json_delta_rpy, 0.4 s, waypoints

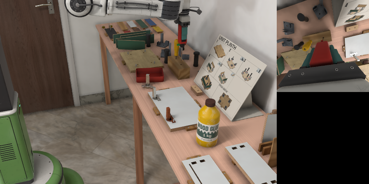R 893 224 230, 2 0 -100, -6 -100 0, 46. Camera 204 -1327 864, 23 83 -51, 96 -28 -3

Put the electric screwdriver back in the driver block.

{"arm": {"position": {"x": -0.5, "y": -0.5, "z": -5.1}, "rotation": {"roll": 0.0, "pitch": -0.1, "yaw": 0.0}, "grip": 0.39}}
